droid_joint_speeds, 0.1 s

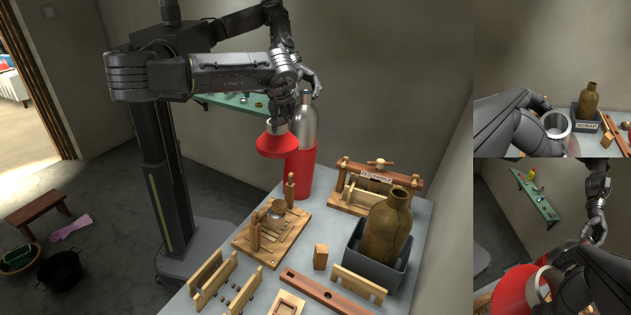R joints 122 66 -122 105 134 -65 -65, 450 -241 413, 0 0 -100, -1 100 0, 51, tips 13 8 105, 17 71 105, 3 72 105, -10 66 102, -24 68 92. L joints 108 35 -112 118 44 -39 128, 513 -30 418, 2 -67 -74, -100 -2 -1, 37, tips 12 -16 105, 18 -65 105, 3 -66 106, -11 -60 102, -24 -60 92. Torso joints 869. Base. Camera 546 -929 769, -25 79 -56, 96 27 -5

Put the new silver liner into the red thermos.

[-0.01, 0.00, -0.01, 0.00, -0.01, 0.02, -0.01, 0.55, 0.000, 0.000, 0.000, 0.000, 0.000, 0.000, 0.000, 0.000, 0.000, 0.000, 0.000, 0.000, 0.000, 0.000, 0.000, -0.53, -0.04, -0.07, -0.10, -0.73, 0.00, 0.28, 0.73, 0.000, 0.000, 0.000, 0.000, 0.000, 0.000, 0.000, 0.000, 0.000, 0.000, 0.000, 0.000, 0.000, 0.000, 0.000, 0.008, 0.000, 0.000, 0.00]
